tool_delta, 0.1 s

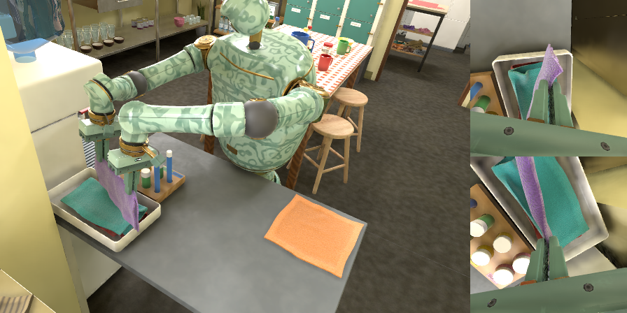R -328 633 822, -9 99 -9, -74 -13 -66, 4. L -211 631 691, -10 99 -10, -73 -14 -67, 4. Base. Camera 816, 6 58 81, 99 -11 0

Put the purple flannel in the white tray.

R503500499500499500496 L502500500500499500496 B504486474
